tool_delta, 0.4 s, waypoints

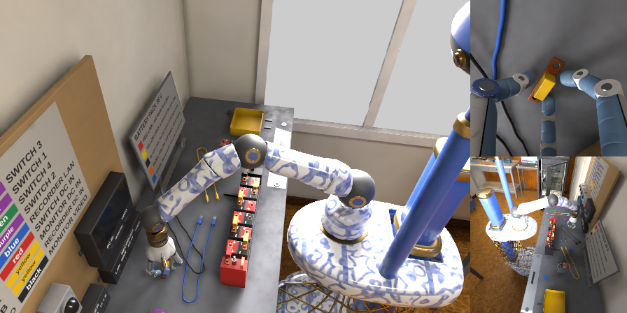R -210 1059 626, 0 100 1, -99 0 17, 33, tips 0 -25 146, 21 12 147, -21 12 146. Base. Camera 1075, 1 67 74, 100 -2 0

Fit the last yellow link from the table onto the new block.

R500500500500500500490t500506500i496497500m504498500
